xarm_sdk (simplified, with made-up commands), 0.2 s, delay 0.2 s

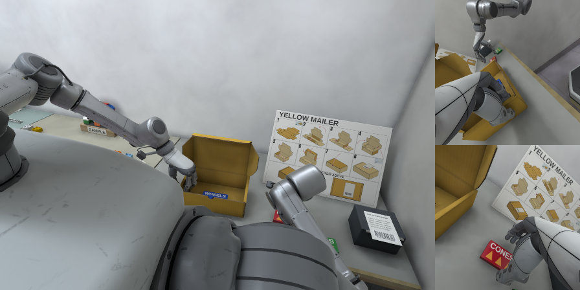R 607 -314 848, 0 0 -100, 100 -10 0, 71, tips 12 7 134, 25 95 136, 6 95 135, -11 95 132. L 592 56 848, 0 0 -100, 1 100 0, 5, tips 17 -39 134, 24 -60 136, 6 -60 136, -11 -58 131. Base. Camera -45 -214 1437, 84 20 -50, 26 -96 6
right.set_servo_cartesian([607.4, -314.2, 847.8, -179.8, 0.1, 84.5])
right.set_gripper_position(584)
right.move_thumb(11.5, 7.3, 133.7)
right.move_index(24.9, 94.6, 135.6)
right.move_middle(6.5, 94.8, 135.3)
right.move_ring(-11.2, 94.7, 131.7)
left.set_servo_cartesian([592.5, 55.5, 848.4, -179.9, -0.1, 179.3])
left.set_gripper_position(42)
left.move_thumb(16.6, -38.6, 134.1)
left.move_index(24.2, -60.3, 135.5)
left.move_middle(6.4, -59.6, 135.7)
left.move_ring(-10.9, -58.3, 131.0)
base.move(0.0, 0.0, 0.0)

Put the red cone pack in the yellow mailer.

right.set_servo_cartesian([608.7, -311.5, 841.6, -179.8, 0.1, 84.5])
right.set_gripper_position(528)
right.move_thumb(12.5, 12.3, 133.7)
right.move_index(24.9, 91.6, 135.6)
right.move_middle(6.5, 90.8, 135.3)
right.move_ring(-11.2, 91.8, 131.7)
left.set_servo_cartesian([592.5, 55.5, 848.5, -180.0, 0.0, 179.3])
left.set_gripper_position(0)
left.move_thumb(12.6, -52.6, 129.1)
left.move_index(23.8, -52.6, 132.3)
left.move_middle(6.7, -55.6, 133.5)
left.move_ring(-10.9, -56.0, 130.0)
base.move(0.1, 0.0, 0.0)
